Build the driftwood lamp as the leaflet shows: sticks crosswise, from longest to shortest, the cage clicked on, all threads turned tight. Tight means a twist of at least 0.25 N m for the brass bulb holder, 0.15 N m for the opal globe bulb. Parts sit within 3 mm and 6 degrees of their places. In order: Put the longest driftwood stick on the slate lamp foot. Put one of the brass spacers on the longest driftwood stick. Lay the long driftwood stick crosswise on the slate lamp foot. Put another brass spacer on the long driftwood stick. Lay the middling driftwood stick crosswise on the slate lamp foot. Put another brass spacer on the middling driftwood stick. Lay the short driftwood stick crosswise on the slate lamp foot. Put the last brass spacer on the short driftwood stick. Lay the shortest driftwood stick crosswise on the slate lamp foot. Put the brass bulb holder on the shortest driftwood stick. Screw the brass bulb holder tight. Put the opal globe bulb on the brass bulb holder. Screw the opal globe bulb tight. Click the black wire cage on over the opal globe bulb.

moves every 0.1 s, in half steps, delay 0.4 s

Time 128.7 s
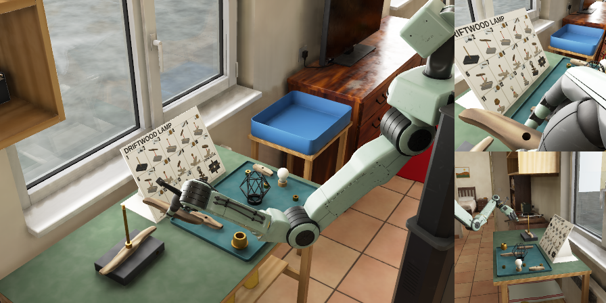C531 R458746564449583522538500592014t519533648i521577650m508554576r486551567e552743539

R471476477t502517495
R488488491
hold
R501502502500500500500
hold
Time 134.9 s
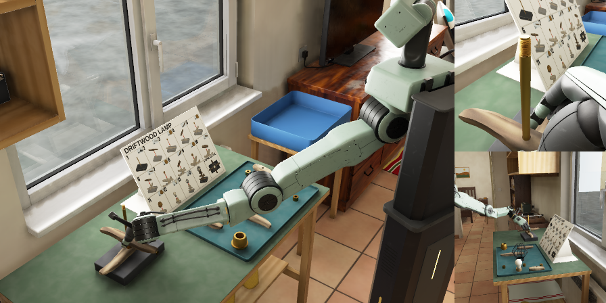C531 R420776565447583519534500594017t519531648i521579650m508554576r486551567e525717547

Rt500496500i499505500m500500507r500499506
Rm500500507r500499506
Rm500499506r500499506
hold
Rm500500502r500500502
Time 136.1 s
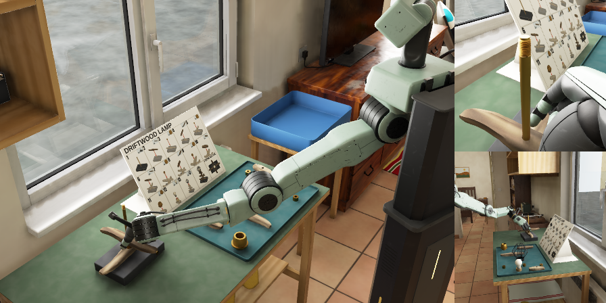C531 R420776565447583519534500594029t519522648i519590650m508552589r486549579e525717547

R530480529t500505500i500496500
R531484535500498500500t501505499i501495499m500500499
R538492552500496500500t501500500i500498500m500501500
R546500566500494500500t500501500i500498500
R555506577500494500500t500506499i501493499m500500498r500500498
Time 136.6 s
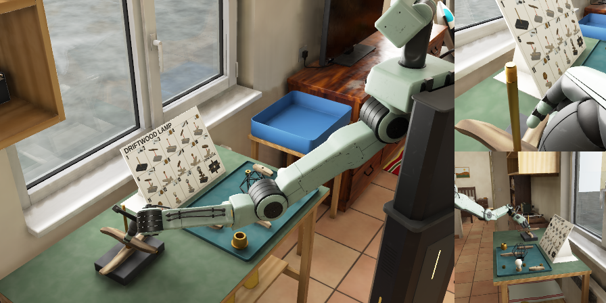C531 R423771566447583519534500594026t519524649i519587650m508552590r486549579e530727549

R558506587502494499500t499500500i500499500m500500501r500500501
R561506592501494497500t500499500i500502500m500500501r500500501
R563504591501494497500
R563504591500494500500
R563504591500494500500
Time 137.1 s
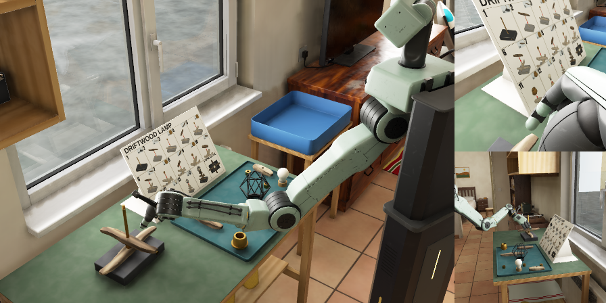C531 R435769582447583516529501596018t520530648i520582650m508553589r486549579e542744558

R563506591502494499500
R563506591502494499500
R563504591501494497500
R563504591501494497500
R562504589500494500500
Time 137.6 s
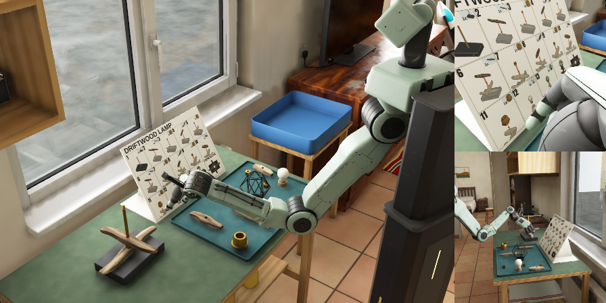C531 R452770607447584512522501597020t520529648i520583650m508553590r486549580e559758571

R563504588500494500500
R563504588502494499500
R563504591501494497500
R563504588501494497500
R565504587502494499500
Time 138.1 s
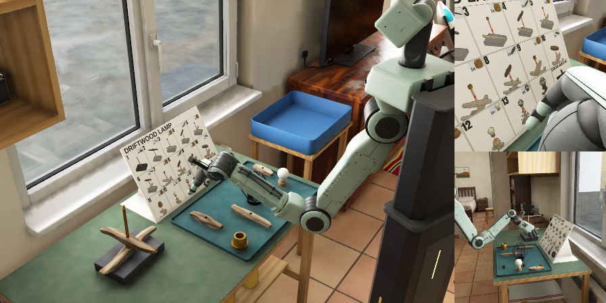C531 R468771630448585508516500599020t520529648i520583650m508553590r486549580e573765580

R570508584502494499500
R575506580500494500500
R579508575500494500500
R581510571502494499500
R587512566501494497500
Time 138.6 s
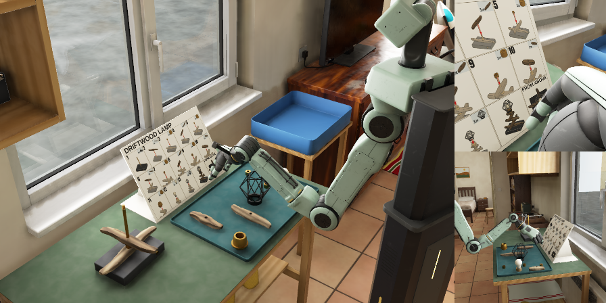C531 R485772655448585505510500600020t520529648i520583650m508553590r486549580e584767587

R591514559501494497500
R591514552502494499500
R590512546502494499500
R574510534501496497500
R549508523499498498500
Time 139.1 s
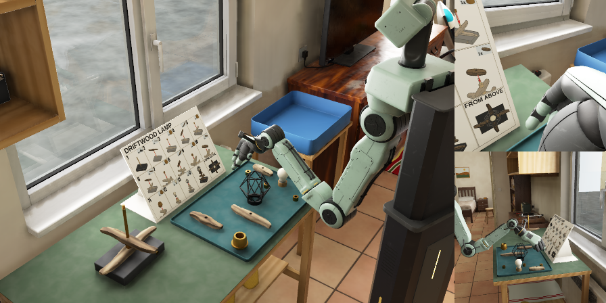C531 R509775678449586501502500600020t520529648i520583650m508553590r486549580e594769592

R526504513
hold
hold
R497502499
R491508500
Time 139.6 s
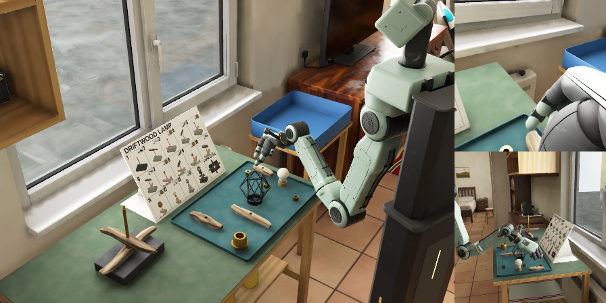C531 R530778689450586498497500600020t520529648i520583650m508553590r486549580e601770592

R481518499
R465532499
R456544499
R465546499
R479544500t500501500i500499500
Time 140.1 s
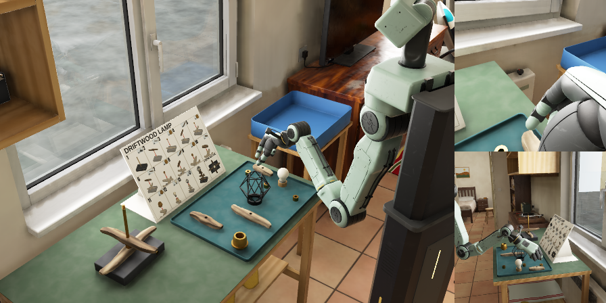C531 R531779690450587498497500600020t520529648i520583650m508553590r486549580e601770592

R491536500t500504500i500496500
R497528499
R499516498i500496500
Rt500503500i500496500
Ri500496500
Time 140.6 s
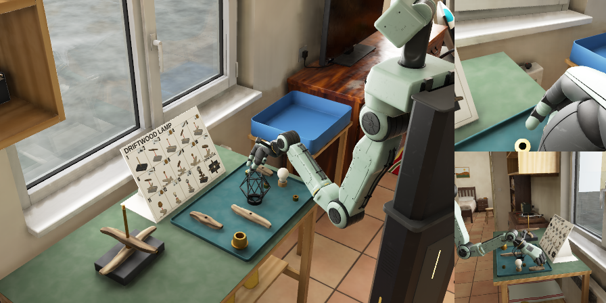C531 R522790689450587498497500600020t520529648i520583650m508553590r486549580e599770592

Rt500503500i501496500
Rt500503500i501496500
Ri500496500
Rt500503500i500496500
Rt500499500i500499500
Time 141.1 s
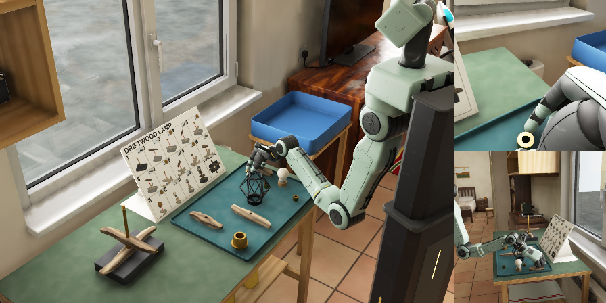C531 R522794689450587498497500600012t520534648i521577650m508553590r486549580e600770591

R500498500t500505499i501495498m500500498r500500498
R500486500t501511497i502489496m500499496r500500496
R498470497t501515496i502487496
R484452479t501512497i502490497m500500496r500500496
R468440459t500507498i501494498m500500496r500500497
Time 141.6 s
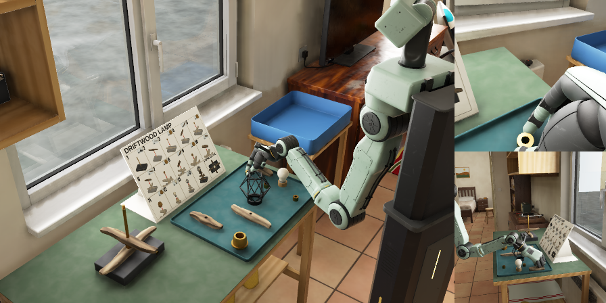C531 R522794689450587498497500600008t520536648i521574650m508553590r486549580e600770591

R450446439t500508498i501492498m500500496r500500497
R440458426t501510497i501491497m500500496r500501497
R437464421t501511497i501489497m500500496r500501497
R437464421t501513496i502488496m500500496r500501497
R437464421t501513496i502487496m500500496r500501497
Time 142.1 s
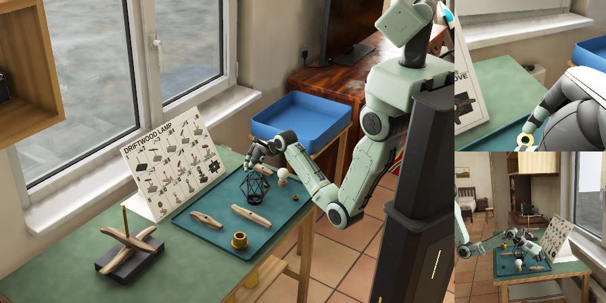C531 R519786686450586498497500600006t520538648i522572650m508552585r486549575e598770591

R437464421t501514496i502486496m500501497r500501497
R437464421r500501498
R437464421
R437464421
R437464421
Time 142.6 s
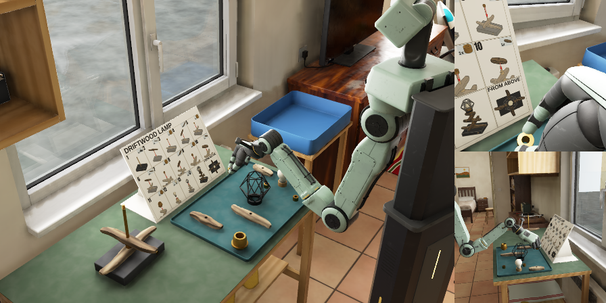C531 R502774663450587499497500600005t520538648i522572650m508552578r486550570e593770587

R438464422
R438466422
R437464421
R437464421
R438464422
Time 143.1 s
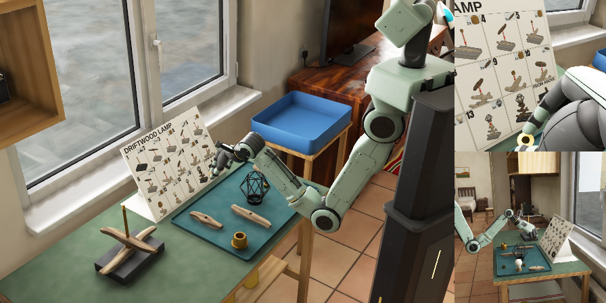C531 R484764641450587499497500600006t520538648i521572650m508553576r486551568e582767584

R440464421
R440464421
R438464422
R437464421
R439464420
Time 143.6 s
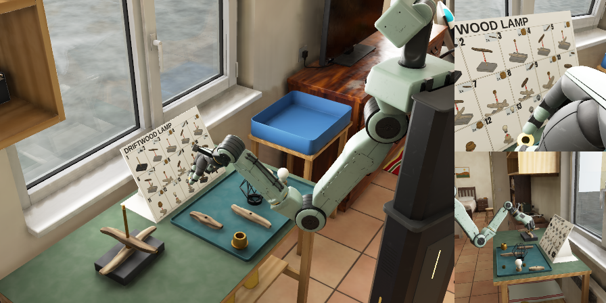C531 R467754619450587499497500600006t520538648i521572650m508553576r486551568e566761579

R440464421
R438464422
R440464421
R440464421
R442464425
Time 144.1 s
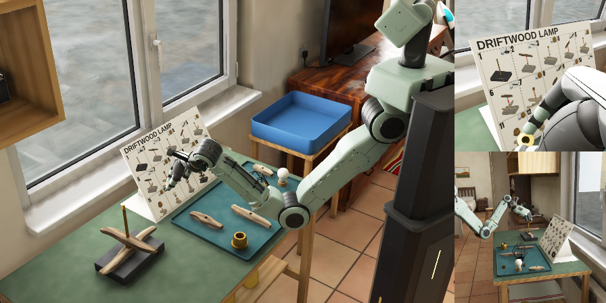C531 R450744597450587499497500600006t520538648i521572650m508553576r486551568e550751569

R447468431
R463476450
R476484470
R489492485
Rt501509498i502491497m500501499r500501499
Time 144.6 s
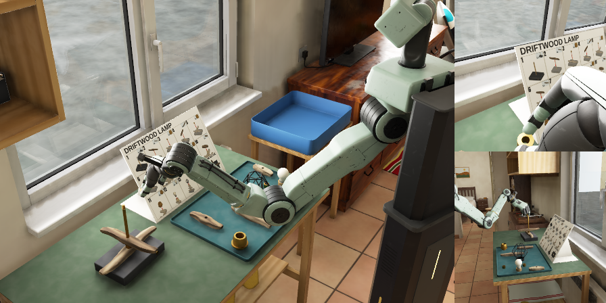C531 R435735577450587499497500600006t520538648i521572650m508553576r486551568e536737558

Rt501505499i501494498
Rm500501500
Rm500500501r500500501
Rt500506499
R496500500
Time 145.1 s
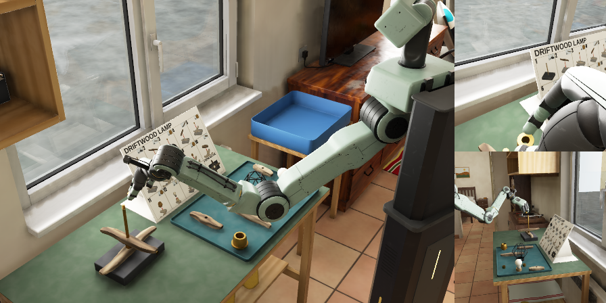C531 R427731566450587498497500600006t520538648i521572650m508553576r486551568e531730553

R488504500
R480508497
R475510496
R477512497
R483516498t501507498
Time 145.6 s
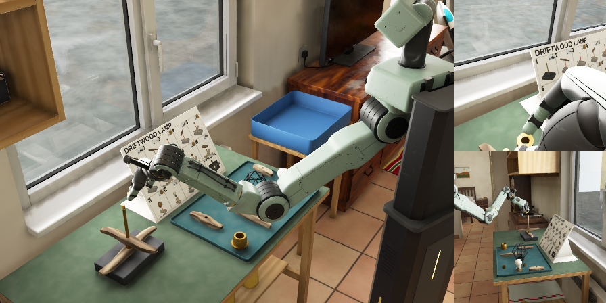C531 R427731567450587498497500600007t520537649i521572650m508554576r486552568e531730553

R490514499i501495498
R495512498
R499510498i501494499
R500510500t500505499
R501510502
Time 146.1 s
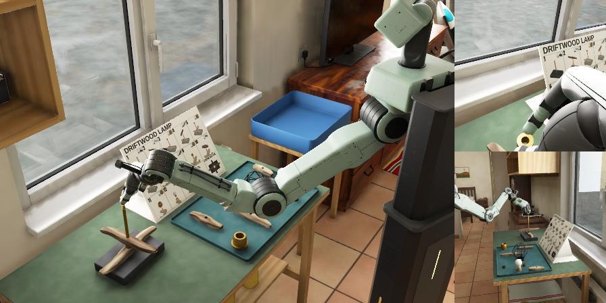C531 R421735566450587498497500600007t520537649i521572650m508554576r486552568e529727553

R501510502
R500508500
hold
hold
hold
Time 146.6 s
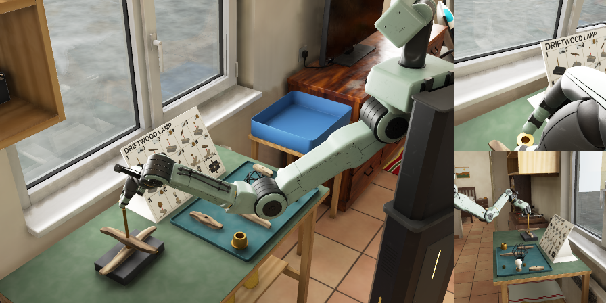C531 R420737565450587498497500600007t520537648i521573650m508554576r486552568e529727553

R502506499
R502514499
R500518500
R500522500
R501540502
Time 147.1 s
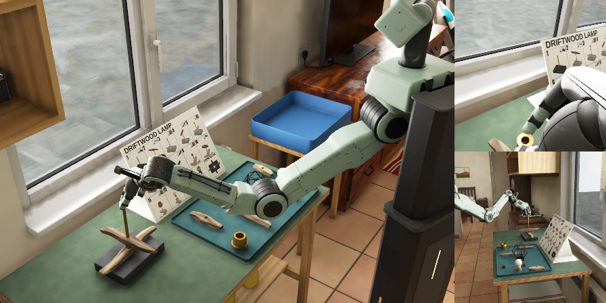C531 R420739566450587498497500600007t520537648i521573650m508554576r486552568e530728553

R500560500
R500580500
R500590500
R502580499t501507498i501493498
R502564499t501506498i501494498
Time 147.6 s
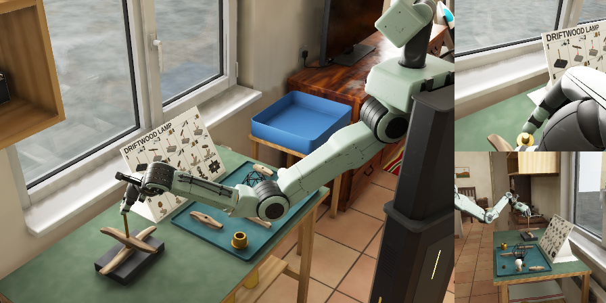C531 R420745566450587498497500600007t520537648i521573650m508554576r486552568e531730553

R500542500t500502500i500498500
R501526502t500499500i500501500
Rt500499500
R502502499t500499500i500501500
Rt500499500i500501500
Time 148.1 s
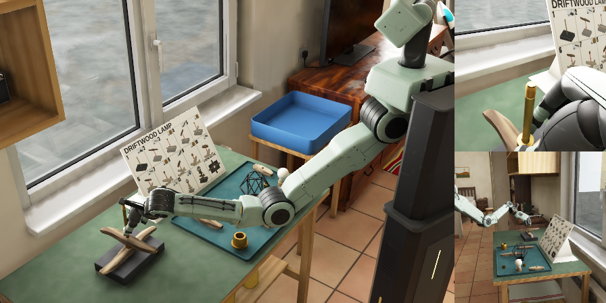C531 R420767565450587498497500600007t520538648i522573650m508554576r486552568e536736554

Rt500497500i499503500
Rt500493500i499508499m500499503r500499503
Rt500492500i499509499m500498505r500499506
Rt500495500m500497506r500499506
Rt500499500i499503500m500499509r500499506
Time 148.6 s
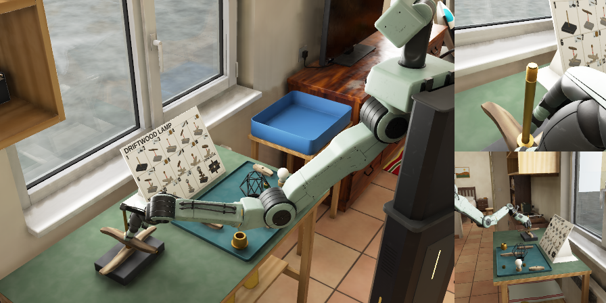C531 R420770565450586498497500600010t520536648i521575651m508554576r486552568e537737555

R501498502r500498505
R508488502m499501506r500498505
R521478504t500498500i500502500
R546478513500504500500t500494500i500505500
R574488525500508500500
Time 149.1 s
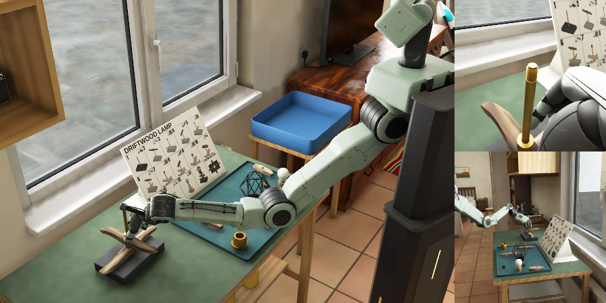C531 R420770565450587498497500600020t519528648i520584650m508551582r486551574e537737555

R588500533501510502500
R595508538501512502500
R597514542500514500500
R596514540502512499500
R598514539502512499500
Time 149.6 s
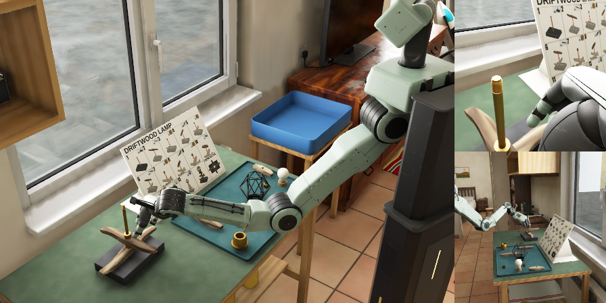C531 R430766569450586499500500600027t519524649i520589650m508552589r487548580e543744556

R599514541500514500500
R597514542500514500500
R597514542502514499500
R596514540502514499500
R598514539500512500500
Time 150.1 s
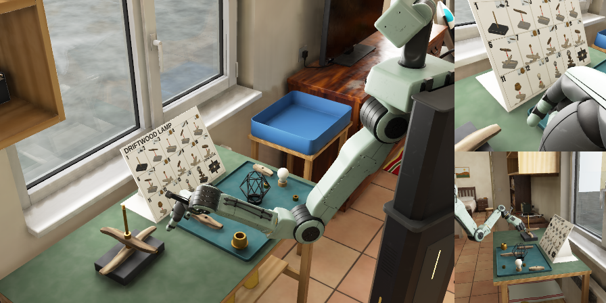C531 R454768579449586505509500600029t519523649i520590650m508552589r487548580e563759561

R599514541500512500500
R597514542502514499500
R596514540502514499500
R596514540502514499500
R599512541500514500500
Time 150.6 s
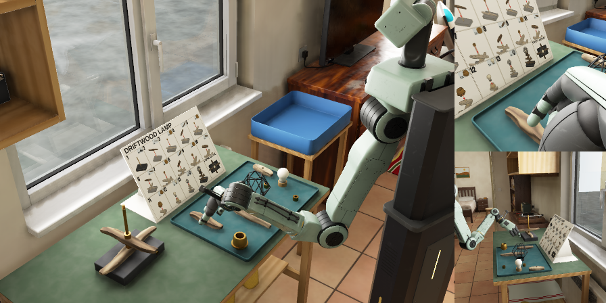C531 R483772591449585511522501598029t519523649i520590650m508552589r487548580e583768567

R596512540500514500500
R591512539502512499500
R584512535502512499500
R562510525
R538506515502506499500
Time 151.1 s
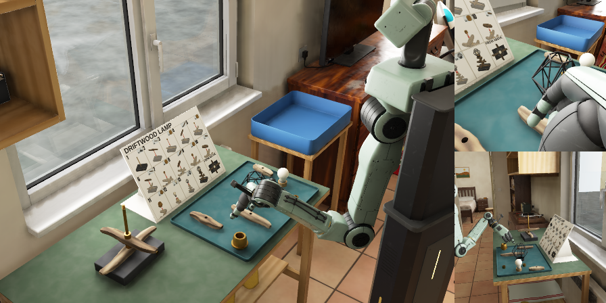C531 R510776603450585517534501594029t519523649i520590650m508552589r487548580e606773571

R518504508
R504502503
hold
hold
R491508505500502500500
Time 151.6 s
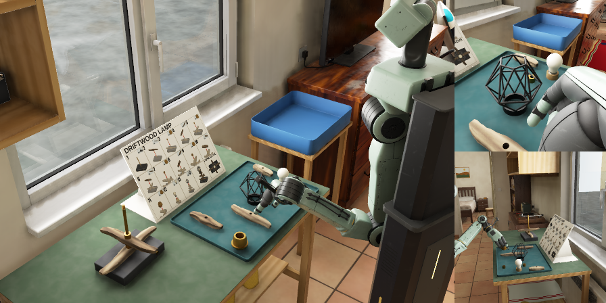C531 R530778611451585522541500591029t519523649i520590650m508552589r487548580e624772572

R483518510
R470532519500504500500
R463544523500506500500
R469546518
R481542511500502500500t500502500i500499500
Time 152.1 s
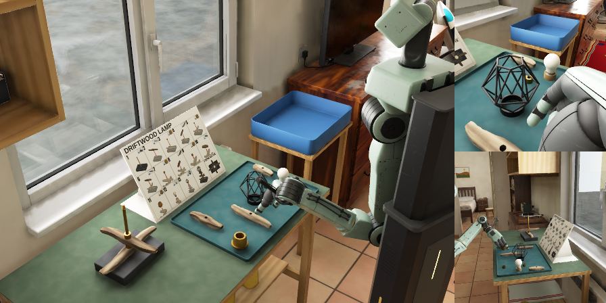C531 R530779612452585523542500591029t519523649i520590650m508552589r487548580e624772572

R491536505t500506500i500496500
R498528501
R500514500i500496500
R500504500t500503500i500496500
Rt500503500i500496500
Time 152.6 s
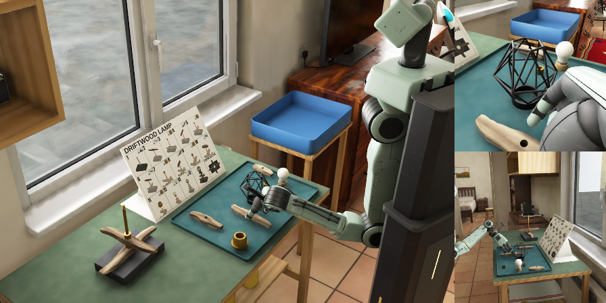C531 R522790616453585524545500589029t519523648i520589650m508552589r487548580e619772571

Rt500503500i500496500
Rt500504500i500495500
Rt500504500i500495500
Rt500504500i500495500
Rt500502499i500497499
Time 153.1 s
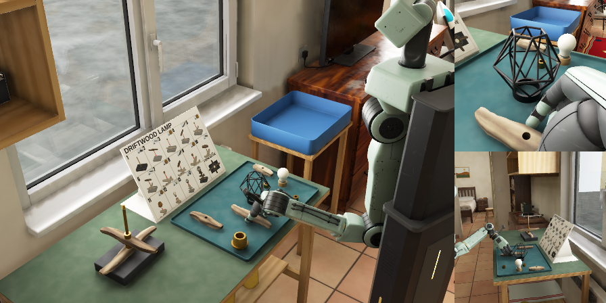C531 R521794617453585524545500589019t520530649i520584650m508552589r487548580e620772571

R500498500t500508498i501491498m500500498r500500498
R500486500t501515496i502485496m501500496r500500496
R496470500t501517495i502483495
R480450493500492500500t502518495i503483495m500500496r500500496
R462434485500482500500m500500496r500500497
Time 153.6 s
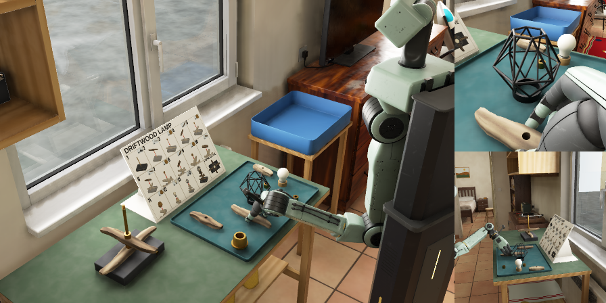C531 R522794617453585524545500589014t520533649i520580650m508552589r487548580e620772571

R441434476500474500500m500500496r500500497
R426442470500468500500i502483495m500500496r500501497
R419444470500464500500
R419444470500462500500m500500496r500501497
R419444470498462501500
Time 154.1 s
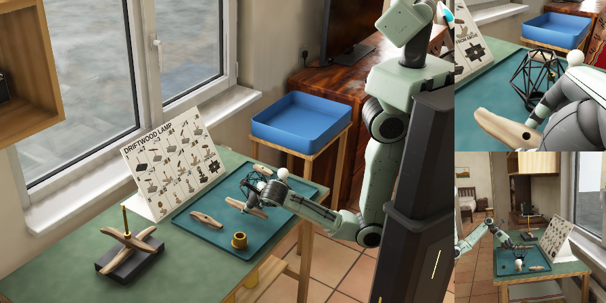C531 R515781614451585520537500593012t520534648i521579650m508552583r487548574e615773572

R419444470499464503500m500501497r500501497
R419444470501464502500
R418444468500464500500
R416444469498464501500m500501499r500501499
R417444471499462503500
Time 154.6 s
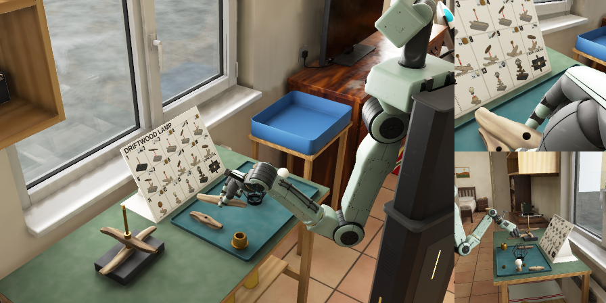C531 R493766605447585502504500600012t520534648i520579650m508552578r486550570e596771572

R417444471499462503500
R418444468498464501500
R416446469498464501500
R414450470499464503500
R414454470499464503500
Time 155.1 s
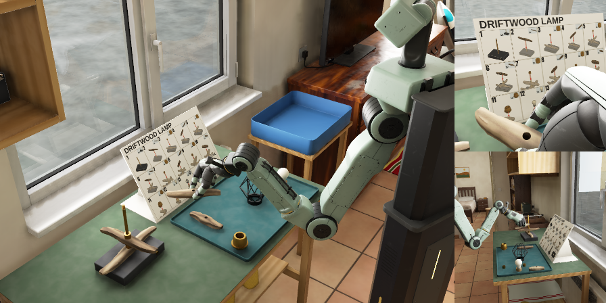C531 R470751595450585484469500595013t520534648i520579650m508554576r486551568e575766573

R413458468498464501500
R411466468498464501500
R410472466499464503500
R412480467499466503500
R419488470499470503500
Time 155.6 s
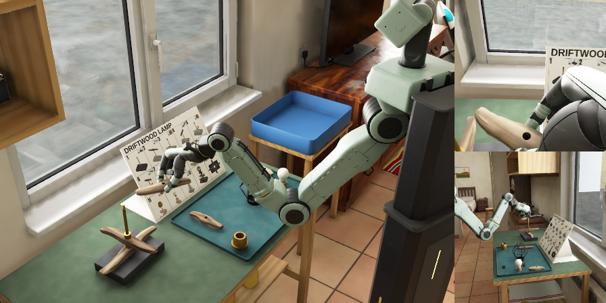C531 R447737585459585468438500579013t520534648i520578650m508554576r486551568e553754577

R439494477498478501500
R462498485498488501500
R483500494499496503500
hold
hold
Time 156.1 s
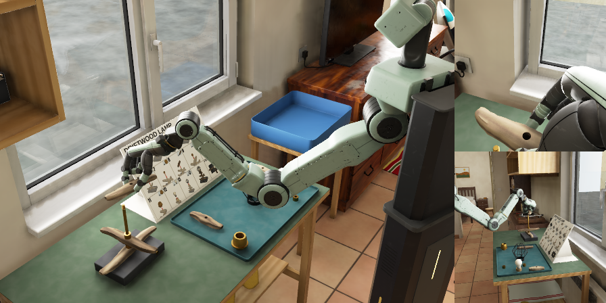C531 R424731576471585456417500555013t520534648i520578650m508554576r486551568e536738580

hold
hold
R500504491
R498506480
R498510471
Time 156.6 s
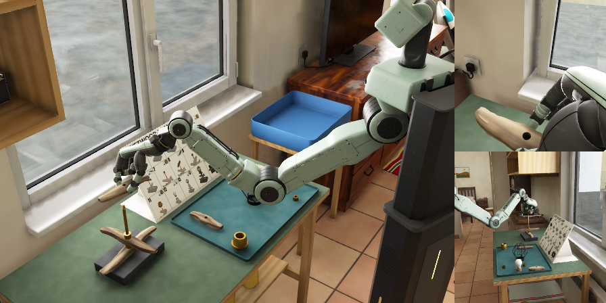C531 R420730574472585455415500552013t520534648i520578650m508554576r486551568e533735580

R499514470
R500516475
R499516482
R500514491
R500512496
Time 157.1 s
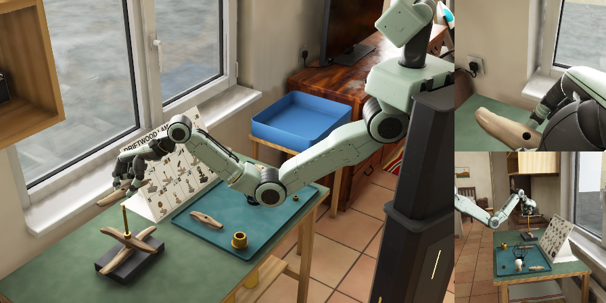C531 R420732570472585455415500552013t520534648i520578650m508554576r486551568e534736578

R499510498
R500510500
R501510502
R501510502
hold
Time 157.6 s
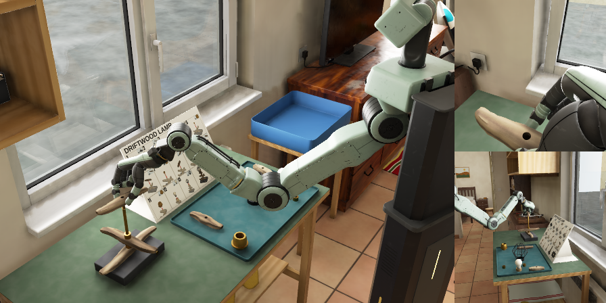C531 R420736566472585455415500552013t520534648i520578650m508554576r486551568e535738576

hold
hold
R500506500500498500500
R500512500500496500500
R500516500500496500500
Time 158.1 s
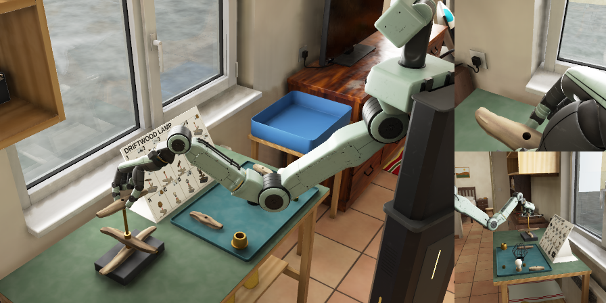C531 R420739566472585455415500552013t520534648i520578650m508554576r486551568e536739576

R500520500500496500500
R501532502500492500500
R500550500500488500500
R498570501500484500500
R498582501498480501500
R498572501498482501500
